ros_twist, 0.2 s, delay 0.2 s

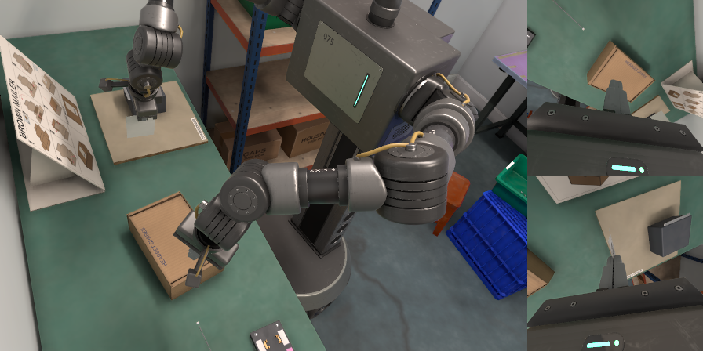R 534 -278 199, -5 -31 -95, -25 -92 32, 0. L 632 158 219, 5 -31 -95, 42 -86 30, 0. Camera 859 498 973, -48 -44 -76, -79 59 16

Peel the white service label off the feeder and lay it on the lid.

right_twist: {linear: {x: 0.060, y: 0.235, z: -0.011}, angular: {x: -0.23, y: -0.22, z: 1.48}}
right_gripper: {position: 0.000}
left_twist: {linear: {x: -0.001, y: 0.000, z: 0.000}, angular: {x: 0.00, y: 0.00, z: 0.00}}
left_gripper: {position: 0.000}
